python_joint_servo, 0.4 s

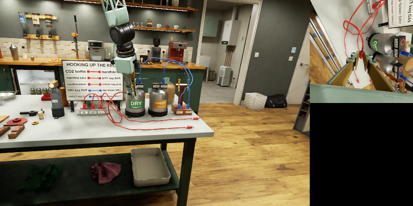R joints -27 41 119 -100 -12 -27, 675 402 207, 16 31 -94, 38 86 35, 17. Torso joints 225. Camera 613 -580 497, 18 93 -33, 98 -18 5
arm.servo_j([-0.464, 0.719, 2.085, -1.754, -0.213, -0.470])
arm.gripper.move(0.017)
torso.move(0.225)

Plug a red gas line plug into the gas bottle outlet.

arm.servo_j([-0.478, 0.663, 2.177, -1.780, -0.412, -0.293])
arm.gripper.move(0.000)
